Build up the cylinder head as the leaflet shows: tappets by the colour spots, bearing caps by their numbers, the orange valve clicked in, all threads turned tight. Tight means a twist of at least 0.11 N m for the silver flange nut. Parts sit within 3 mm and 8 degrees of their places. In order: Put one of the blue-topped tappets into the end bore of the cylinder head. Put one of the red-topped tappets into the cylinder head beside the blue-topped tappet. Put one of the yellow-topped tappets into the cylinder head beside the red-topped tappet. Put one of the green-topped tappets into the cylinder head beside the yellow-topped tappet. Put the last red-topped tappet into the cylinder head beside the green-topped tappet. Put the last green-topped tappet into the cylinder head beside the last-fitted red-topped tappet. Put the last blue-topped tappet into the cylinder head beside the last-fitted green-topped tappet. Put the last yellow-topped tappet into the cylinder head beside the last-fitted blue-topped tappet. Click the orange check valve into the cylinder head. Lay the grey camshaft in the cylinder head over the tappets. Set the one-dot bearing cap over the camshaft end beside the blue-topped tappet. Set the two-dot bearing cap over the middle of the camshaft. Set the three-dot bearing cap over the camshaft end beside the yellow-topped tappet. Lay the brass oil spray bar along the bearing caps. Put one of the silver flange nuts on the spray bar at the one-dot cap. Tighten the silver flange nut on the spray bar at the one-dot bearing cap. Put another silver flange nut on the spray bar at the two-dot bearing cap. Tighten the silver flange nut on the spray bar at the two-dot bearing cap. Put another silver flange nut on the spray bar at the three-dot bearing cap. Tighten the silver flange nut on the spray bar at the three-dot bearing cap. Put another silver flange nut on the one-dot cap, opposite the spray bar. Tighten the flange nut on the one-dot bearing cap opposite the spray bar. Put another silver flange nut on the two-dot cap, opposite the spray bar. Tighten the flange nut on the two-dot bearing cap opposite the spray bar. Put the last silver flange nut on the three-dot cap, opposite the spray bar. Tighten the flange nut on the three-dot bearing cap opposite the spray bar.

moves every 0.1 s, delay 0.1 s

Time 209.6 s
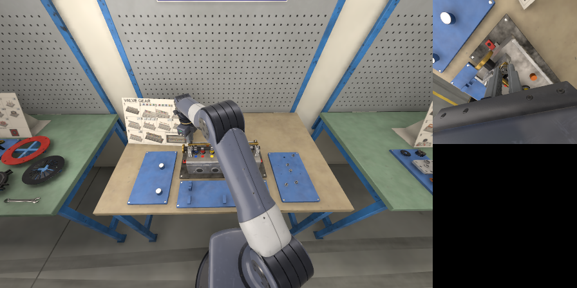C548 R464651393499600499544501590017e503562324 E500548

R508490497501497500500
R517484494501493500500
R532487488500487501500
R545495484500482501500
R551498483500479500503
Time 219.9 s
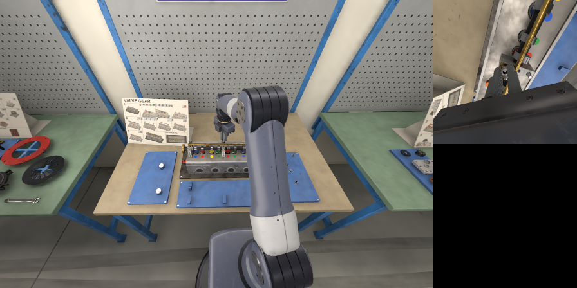C548 R508650394501600500561499421012e525550322 E500548

R501504499
hold
R501499499
hold
hold
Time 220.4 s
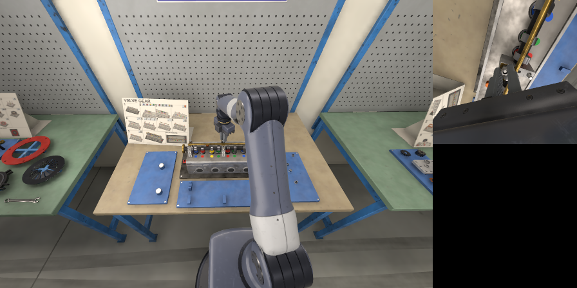C548 R508650394501600500561499421012e525551322 E500548

hold
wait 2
R501500499500508501500
R501500499501518501500
R501500499500532500500
R501500499500545499500
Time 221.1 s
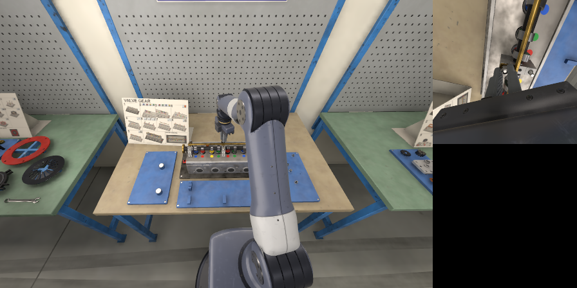C548 R508650394500600500544500410012e525550322 E500548

R501500499500550499500
R501500499500551500500
R501500500500552500500
R501500500500553499500
R501500500500552499500
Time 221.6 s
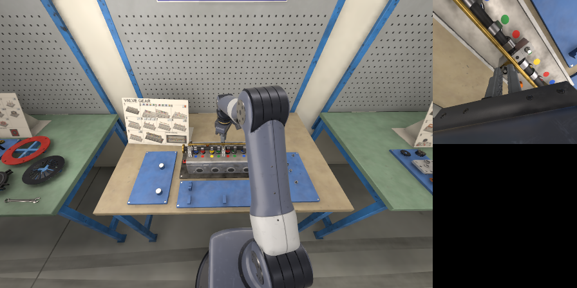C548 R508650394500600500451500413012e525550322 E500548

R501500500500551499500
R501500500501552499500
R501500500501552499500
R501500500500552499500
R502500500500552499500
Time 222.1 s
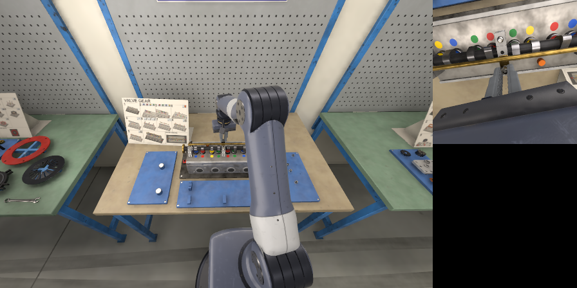C548 R508650394501600500400501493012e525550322 E500548

R502500500501552499500
R502500500501552499500
R502500500500551499500
R502500500500551499500
R502500500500552499500
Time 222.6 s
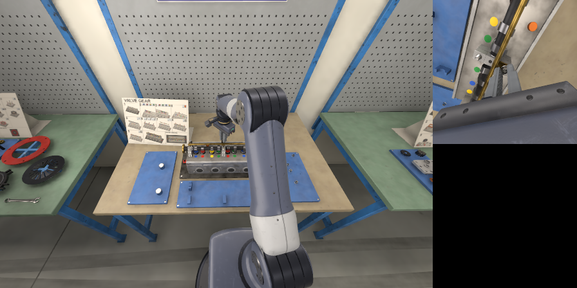C548 R508650394500600499439501579012e525551323 E500548

R503500500500553499500
R503500500500552499500
R503500499500552499500
R503500499500552499500
R503500499500548499510
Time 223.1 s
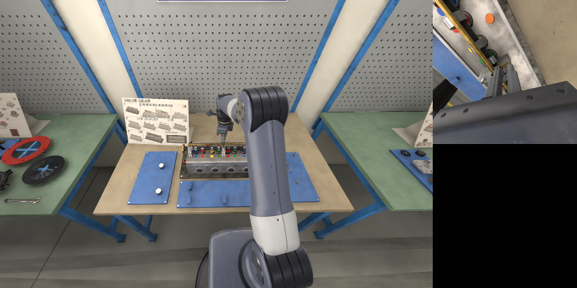C548 R508650394499600499534501594012e525551323 E500548

R502499499500529499506
R502497499500507499500
R501497499500479500500
R500499499500457500500
R501499499500448500500
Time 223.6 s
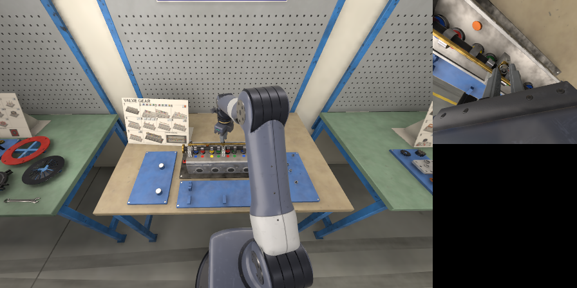C548 R508650394500600499545501589018e525550322 E500548

R501499499500448501500
R501499499500448501500
R501500499500447501500
R500499498500447501500
R501499499500448500500
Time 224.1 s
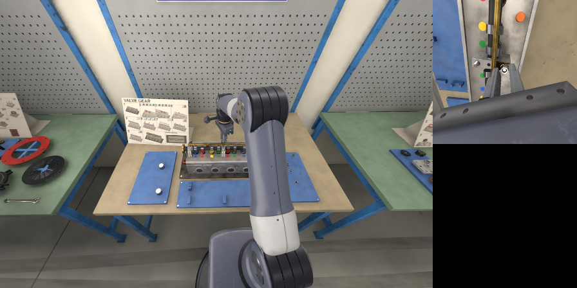C548 R508650394500600499448501586018e525551322 E500548

R501499499500448500500
R500499499500447501500
R500499499500448501500
R501499499500448501500
R501500499500447501500
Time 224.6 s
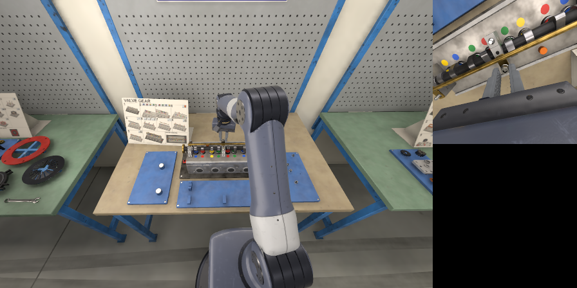C548 R508650394501600500400501503018e525550322 E500548

R501499499501447500500
R501499499501448500500
R500499499500447501500
R501499499500447501500
R501499499500448500500
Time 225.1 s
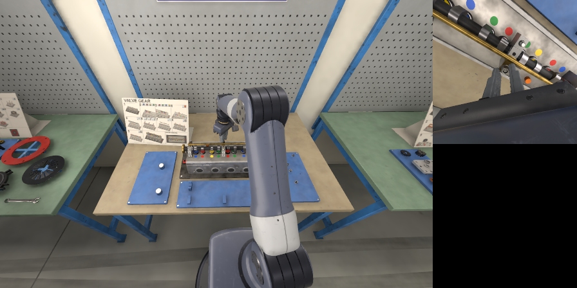C548 R508650394500600500445500417018e525550322 E500548

R501499499500448500500
R500499499500448501500
R500499499500447501500
R501499499501448501500
R501499499501447501500
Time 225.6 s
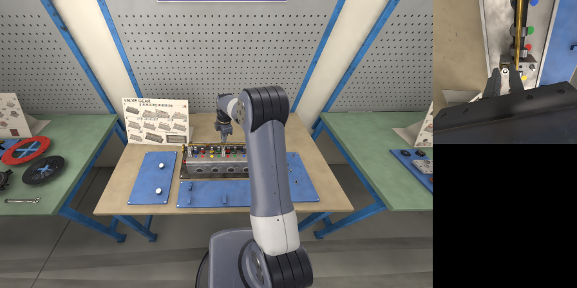C548 R508650394500600500540500408018e525550322 E500548

R501499499500447500500
R501499499500447500500
R501500499500450501500
R501499499500470501500
R501499499500490500500
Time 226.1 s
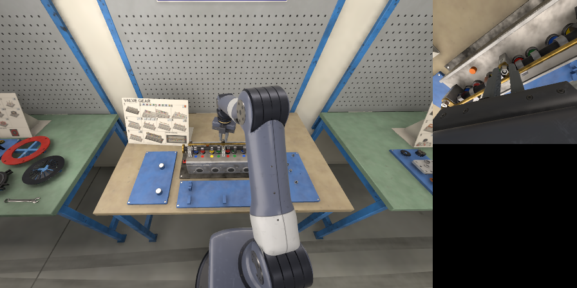C548 R508650394499600499598501479018e525550322 E500548

hold
R500500499501500500489
hold
R501499498500501500500
hold
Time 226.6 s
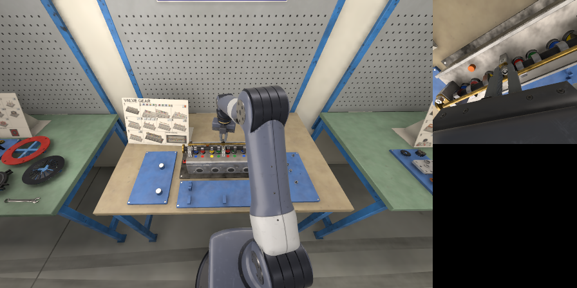C548 R508650394500600500598500483012e525550322 E500548

hold
hold
R501499499500522500500
R501499499500545500500
R501499499500553500500
R501499499500553499500
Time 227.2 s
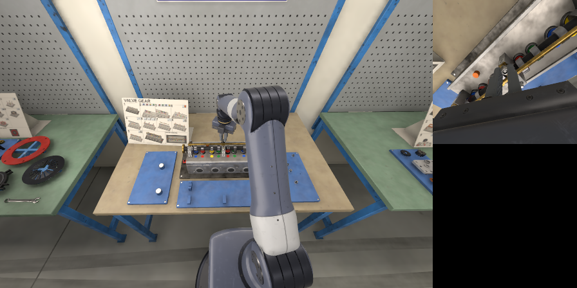C548 R508650394499600500587501451012e525550322 E500548

R501499499500552499500
R501499499500552500500
R501499499500553500500
R501499499500553500500
R501499499500553500500
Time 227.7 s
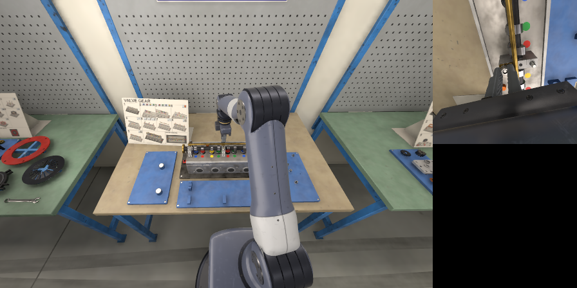C548 R508650394500600501505501400012e525550322 E500548

R501499500499552499500
R501499500499552499500
R501499500500552500500
R501499500501552500500
R501499500501553499500
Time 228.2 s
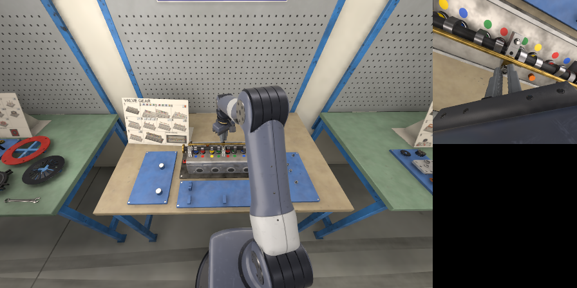C548 R508650394500600500418500442012e525550322 E500548

R501499500500553499500
R502499500500552499500
R502499500501552499500
R502499500501553499500
R502499500500552499500
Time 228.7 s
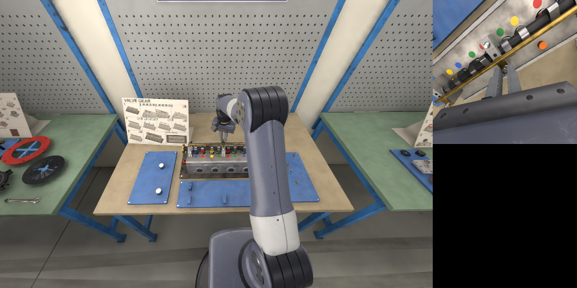C548 R508650394500600500408501538012e525550322 E500548

R502499500500553499500
R502499500500552499500
R502500500500552499500
R502500500500553499500
R502500499500553499500
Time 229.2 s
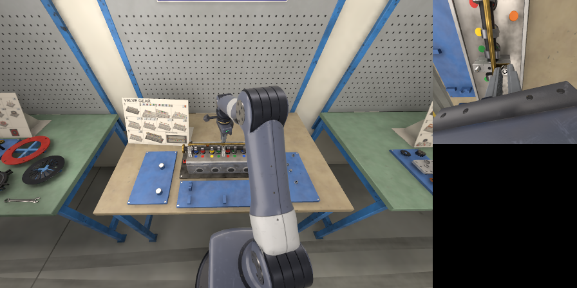C548 R508650394500600499482501598012e525551323 E500548

R502499499500552499500
R502499499500550499510
R502499499500531499506
R502498499500507500500
R501498499500479500500
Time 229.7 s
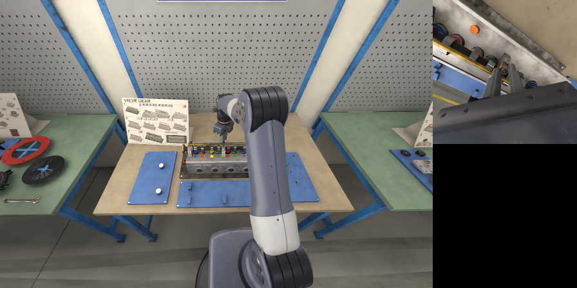C548 R508650394500600499564501577018e525551323 E500548

R501499498500458500500
R501500498500449500500
R501499499501447501500
R500499499500447501500
R501499499500448501500
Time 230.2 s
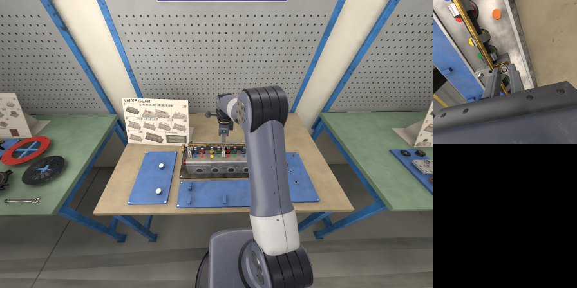C548 R508650394500600500496500600018e525550322 E500548

R501499499500448501500
R501499499500448500500
R500499499500448500500
R500499499500448501500
R501499499500448501500
